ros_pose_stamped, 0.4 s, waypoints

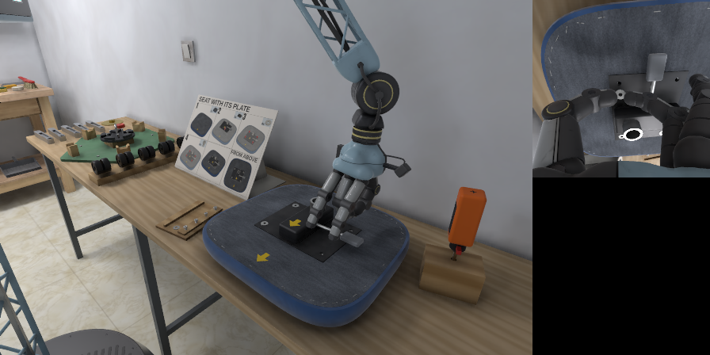R 812 -187 889, -8 -3 -100, -92 -39 8, 9, tips 0 -18 159, 30 109 168, 0 14 160, -30 111 168. Base. Camera 424 -736 1288, 28 86 -43, 95 -32 -2
pose: {position: {x: 0.8124, y: -0.1865, z: 0.8887}, orientation: {x: 0.832, y: -0.553, z: -0.024, w: 0.032}}
gripper: {position: 0.0089}
thumb: {thumb_x: 0.0000, thumb_y: -0.0180, thumb_z: 0.1586}
index: {index_x: 0.0303, index_y: 0.1094, index_z: 0.1679}
middle: {middle_x: 0.0000, middle_y: 0.0141, middle_z: 0.1605}
ring: {ring_x: -0.0303, ring_y: 0.1109, ring_z: 0.1676}
base: {forward: 0.0000, left: 0.0000, turn_left: 0.000}

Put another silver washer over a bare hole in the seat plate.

pose: {position: {x: 0.8118, y: -0.1860, z: 0.8775}, orientation: {x: 0.832, y: -0.553, z: -0.020, w: 0.032}}
gripper: {position: 0.0000}
thumb: {thumb_x: 0.0000, thumb_y: -0.0152, thumb_z: 0.1573}
index: {index_x: 0.0303, index_y: 0.1094, index_z: 0.1678}
middle: {middle_x: 0.0000, middle_y: 0.0110, middle_z: 0.1581}
ring: {ring_x: -0.0303, ring_y: 0.1108, ring_z: 0.1676}
base: {forward: 0.0001, left: 0.0000, turn_left: -0.001}
